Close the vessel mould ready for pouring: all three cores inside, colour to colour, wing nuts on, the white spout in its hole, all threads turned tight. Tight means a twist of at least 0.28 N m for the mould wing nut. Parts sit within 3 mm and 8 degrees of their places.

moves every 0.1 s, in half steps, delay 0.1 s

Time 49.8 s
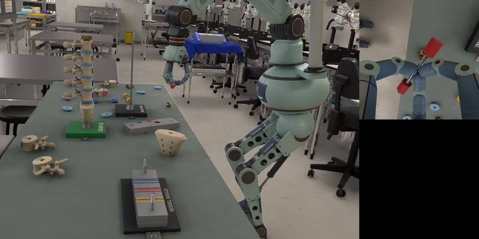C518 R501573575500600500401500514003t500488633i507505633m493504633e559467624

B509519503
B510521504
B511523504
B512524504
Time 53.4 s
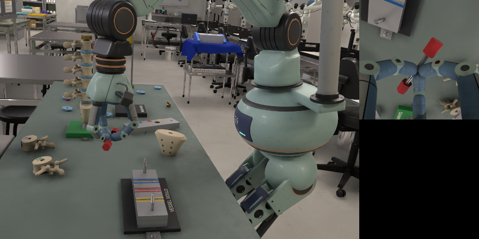C518 R468573423500600500400500499003t500488633i507505633m493504633e518467479

B508518503
B507515503
B506513502
B506511501
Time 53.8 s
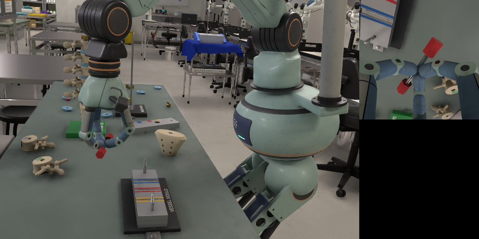C518 R467573415500600500400500498003t500488633i507505633m493504633e517467473

B505509501
B503506501
B501503501
hold
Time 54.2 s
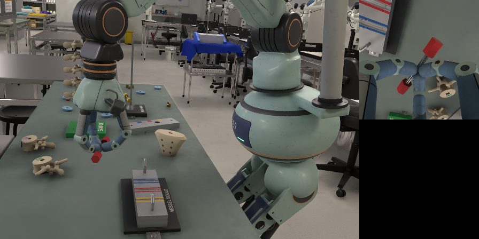C518 R466573411500600500400500498003t500488633i507505633m493504633e516467468

hold
hold
hold
R506500498500506500500
R512500496500516500500
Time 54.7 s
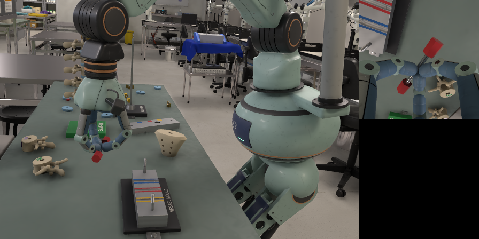C518 R467573411500600500400500498003t500488633i507505633m493504633e516467468

R518498491500530500500
R526498487500544500500
R533498487500554500500
R538498483500562500500
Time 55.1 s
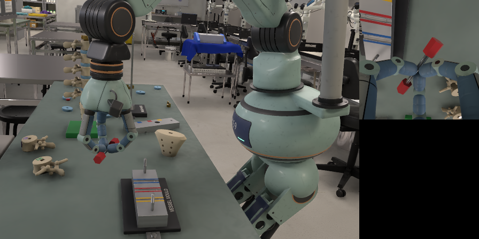C518 R471572410500600500402500520003t500488633i507505633m493504633e518466467

R538498483500562500500
R536498484500564500500
R536498484499564498500
R536498484499564498500
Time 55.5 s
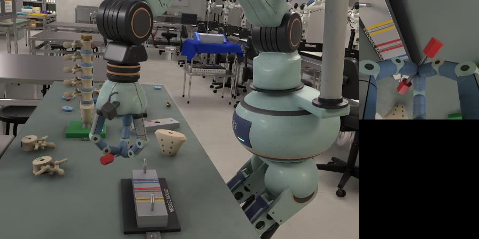C518 R479572406500600500422500563003t500488633i507505633m493504633e522463465

R536498484500562500500
R534498485500560500500
R530498486500552500500
R523500490500542500500
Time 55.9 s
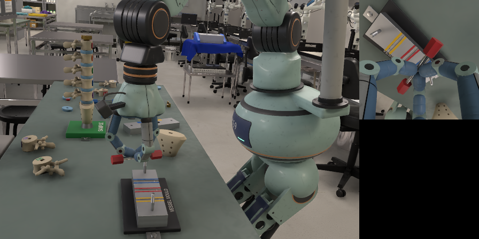C518 R488571402500600500464500593003t500488633i507505633m493504633e526461464

R517500492500530500500
R509498495500516500500
R504498499
R500500500500502500500
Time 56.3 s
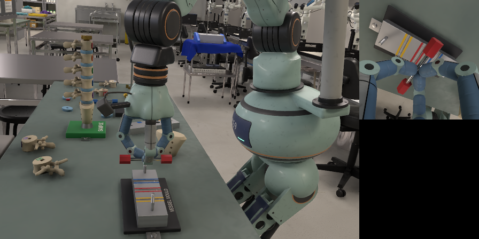C518 R491571401500600500482500598003t500488633i507505633m493504633e527461463

R500500500
R500500500
hold
R502508503
R505518509
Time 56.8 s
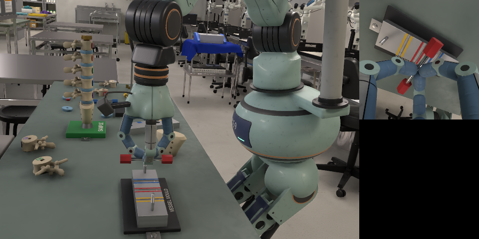C518 R491571401500600500483500599003t500488633i507505633m493504633e527461463

R507530512
R510538513500500497500
R505532506
R502522503500500500500
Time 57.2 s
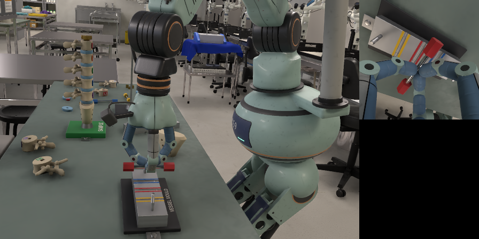C518 R492577403500600500483500599003t500488633i507505633m493504633e526462463

R500510500
hold
hold
R500502500
R500506500500498500500
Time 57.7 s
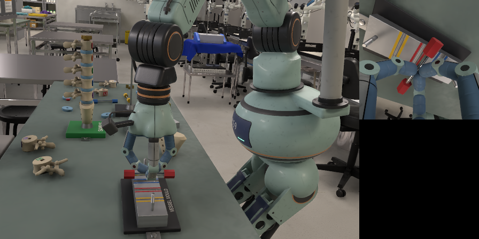C518 R492580404500600500483500599003t500488633i507505633m493504633e526463462

R498512501500496500500
R498518501500496500500
R500522500500496500500
R500522500500496500500
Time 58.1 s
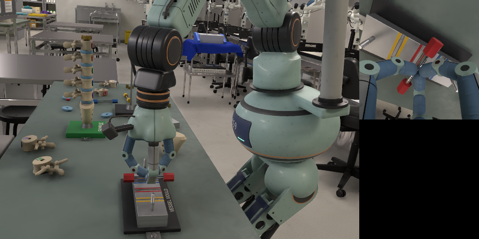C518 R492583404500600500481500598003t500488633i507505633m493504633e525465461

R500520500
R500516500
R500510500
R500506500
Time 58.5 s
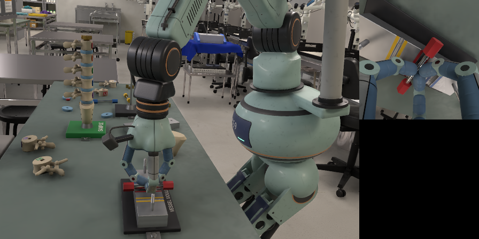C518 R492588404501600500479500598003t500488633i507505633m493504633e524468460

hold
hold
hold
Rt500502498i498498497m503498497
R500498500t500495500i505502499m495503499
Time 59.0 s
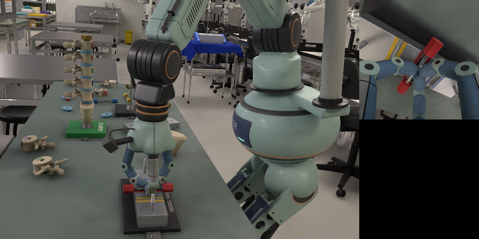C518 R492588404500600500479500598003t500488633i507505633m493504633e524468460

R500496500t500488500i514507500m486507500
R500494500t500485502i516509501m484509501
R500486500t500489501i513507501
R500472500t500495499
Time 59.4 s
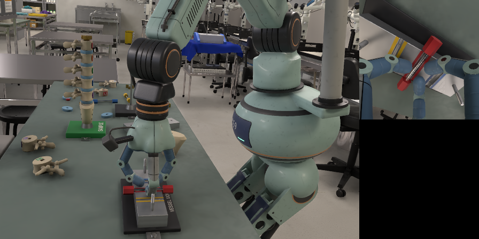C518 R492587404500600500479500598025t500478633i517510632m483510632e524467460

R500452500t500499499
R500438500
R500448500
R500466500
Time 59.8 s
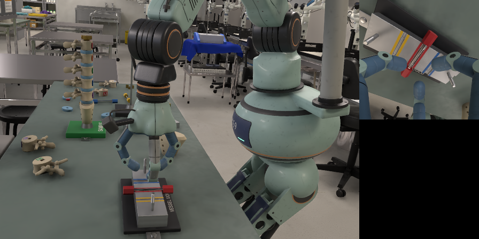C518 R492578404500600500479500598038t500473633i524514633m477514633e526462463

R500484500
hold
hold
R497500512500492500500t500506500i496497500m505497500
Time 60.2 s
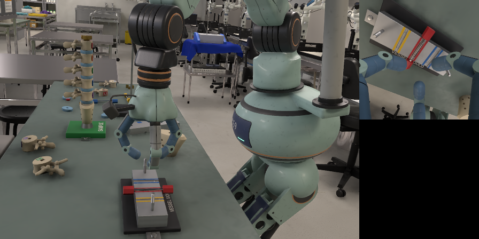C518 R492573404500600500479500598038t500473633i524514633m477514633e527460464

R495500532500484500500
R492500557500472500500t500505500i495498500
R489498583500458500500t500501499i497499499m503498498
R487498600500448500500t500506496i490495494m510494494
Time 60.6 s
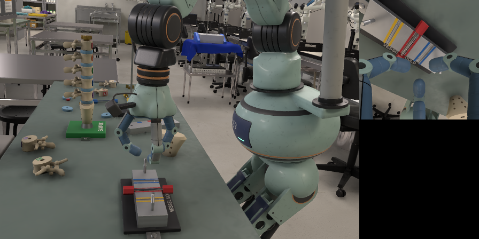C518 R491573411500600500467500594029t500478633i520511633m481511633e527456468

R485500606500446500500t500501499i496498498m504498498
R484500609502444499500t500505497i491495495m509495495
R484498609502444499500t500498502i504502503m495503503
R484498609500444500500t500498502
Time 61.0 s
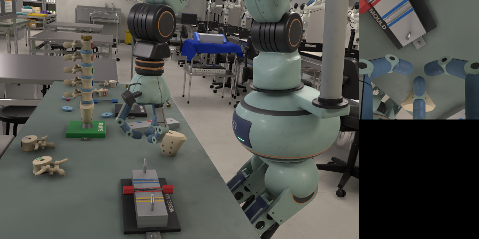C518 R488573434500600500432501573016t500482631i513508629m488507629e525448480

R486500611501444502500
R486500611503442500500
R484500609502442499500
R484500609502444499500
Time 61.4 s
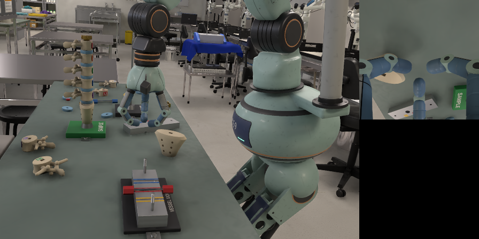C518 R484573458500600500408500538024t500480632i517510632m483510632e525442492

R484500609501444502500
R486498608501444502500
R485498606503444500500
R484500609502442499500
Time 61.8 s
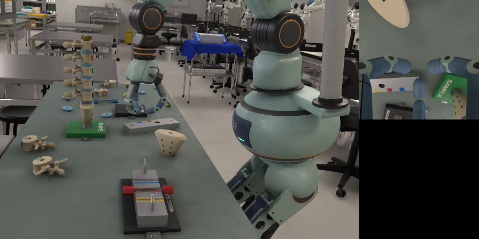C518 R480573482500600499400500497025t500480633i518510632m482511632e525439503

R484500609502442499500
R478500607503444500500
R468500602501444502500
R448500592501442502500
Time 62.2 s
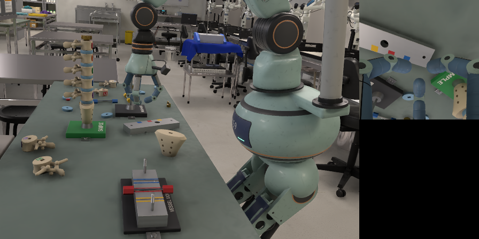C518 R476573506500600500410500456025t500480633i518510632m482511632e523438513

R426500577503442500500
R409500552502444499500
R396500536502442499500
R393502526501444502500
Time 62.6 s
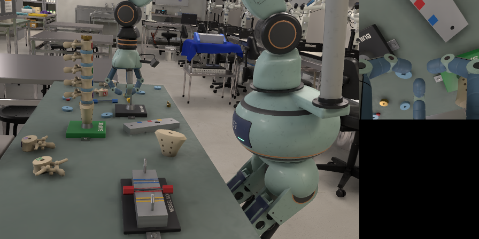C518 R461573522500600499438500422025t500480633i518510632m482511632e516443520

R393502523501446502500
R395500535501444502500
R406500549501444502500
R427500568500444503500
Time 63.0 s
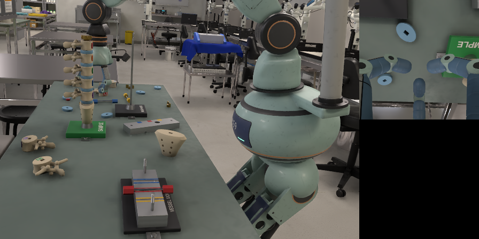C518 R435573530501600500481500402025t500480633i518510632m482511632e501459525

R450500588500444503500
R478500601501448502500
R504500609501454502500
R522500605500468500500
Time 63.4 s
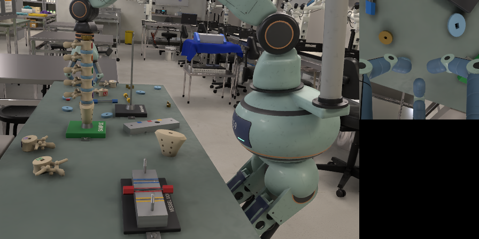C518 R425573547500600500518500402025t500480633i518510632m482511632e497465533

R530504606500478500500
R530516599501488502500
R529532592
R520546561
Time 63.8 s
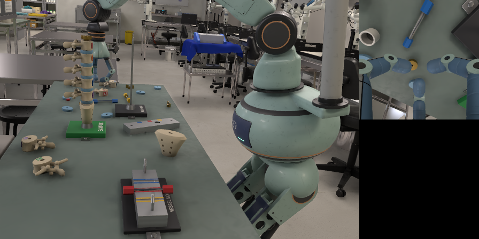C518 R431574570500600500536500407025t500480633i518510632m482511632e499466544

R509552531
R504544512
R501528504
R500514500
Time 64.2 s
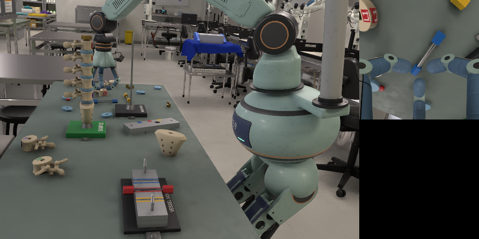C518 R433584579500600500536500407025t500480633i518510632m482511632e497471549

hold
hold
hold
R503502498
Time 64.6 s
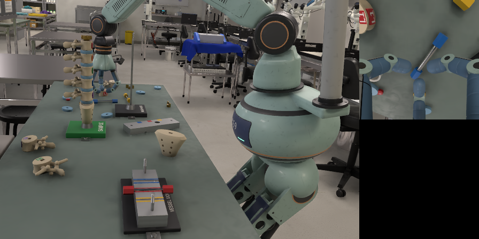C518 R433586579500600500536500407025t500480633i518510632m482511632e497472550

R505506493
R508512488499500498500
R510516484
R510524487
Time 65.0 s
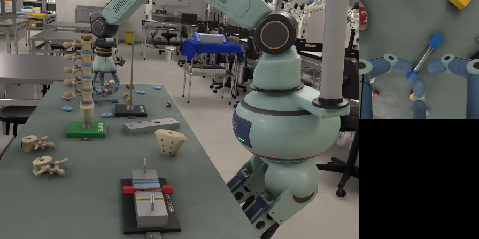C518 R435588578500600500536500407025t500480633i518510632m482511632e497472549

R507528489
R503528495
R502522499
R500516500
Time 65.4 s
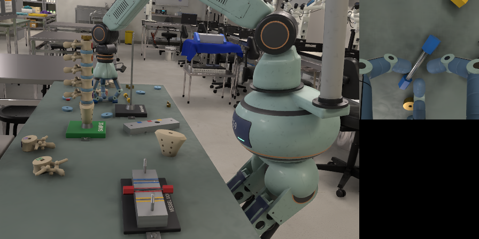C518 R436594576500600500536500407025t500480633i518510632m482511632e495475549

R500508500
R500504500
hold
hold
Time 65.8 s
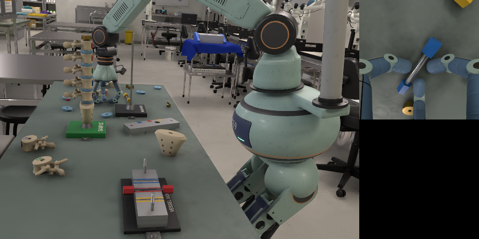C518 R436595576500600500536500407025t500480633i518510632m482511632e495476549

hold
Rt500506500i496498500m504497500
hold
Ri496498500
Rt500504500i496498500m504498500
Rt500504500i496498500m504498500
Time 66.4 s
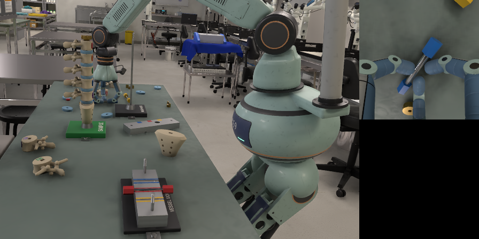C518 R436595576500600500536500407015t500485633i514508632m486508632e495475549

Rt500504500i496498500m504498500
Rt500499500i496497500m504497500
Ri496497500m504497500
Ri496497500m505497500
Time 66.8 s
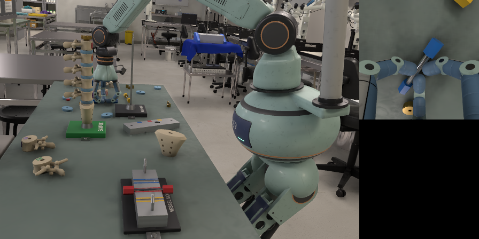C518 R436595576500600500536500407009t500487633i510507633m490506633e495475549

Ri495497500m505497500
Ri495497499m505497499
Rt500502499i498498498m502498498
Rt500504498i496497496m504497496
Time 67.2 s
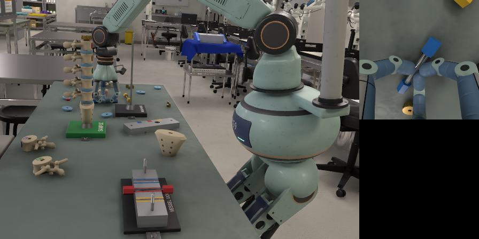C518 R436595576500600500536500407005t500485633i507504633m493504634e495475549

Rt500505497m504497495
R500494500m505497496
R500480500
R498456497i496497496
R497430492
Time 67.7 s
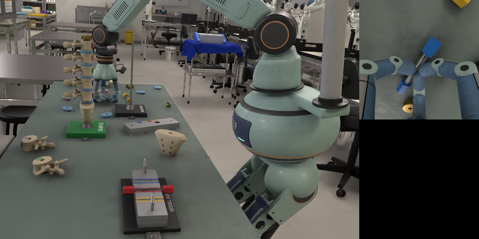C518 R436592576500600500536500407004t500486632i507505633m493504633e496472548

R492418473
R483420447
R475440423
R468468405500502500500
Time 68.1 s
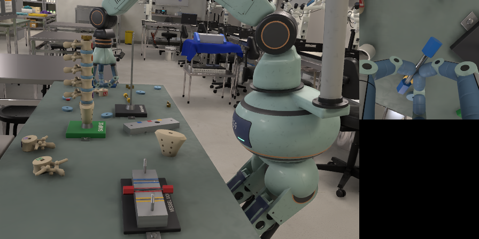C518 R434577570500600500536500407004t500486632i507505633m493504633e500464544

R469490397500510500500
R478498392500522500500
R498498394500538500500
R522498396500554500500
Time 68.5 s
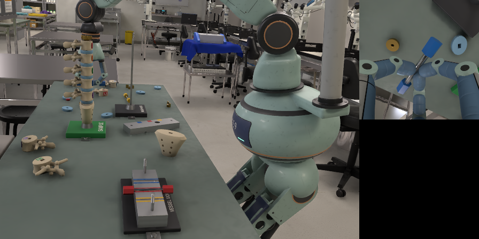C518 R429573544500600501524501403004t500486632i507505633m493504633e499461529

R552500411498562501500
R575500428497568500500
R590498439499568498500
R594500441500568500500
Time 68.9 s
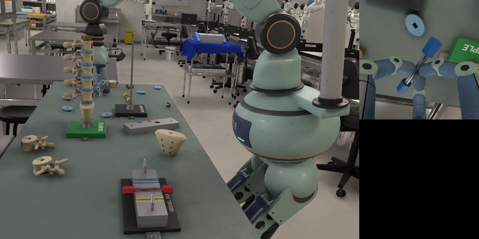C518 R439573528500600500482500402004t500486632i507505633m493504633e505454523

R587500436500568500500
R576498425499566498500
R566500412499568498500
R556500407499568498500
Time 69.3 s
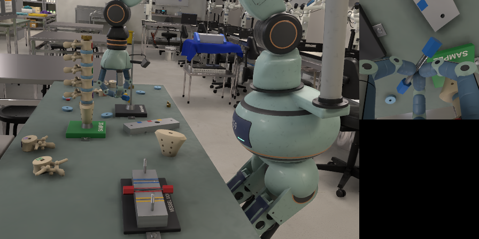C518 R458572513500600500436500423004t500486632i507505633m493504633e515444516

R549500400499568498500
R540500397499570498500
R532500396498568501500
R528500394498568501500
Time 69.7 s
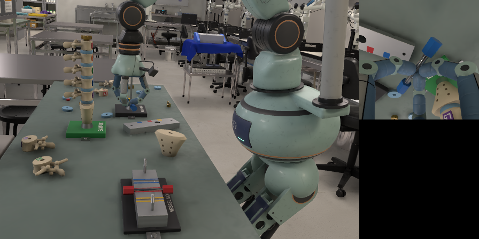C518 R470573492500600501406500465004t500486632i507505633m493504633e520441507

R525500393499568498500
R525498393499568498500
R528500391497570500500
R525500393498568501500
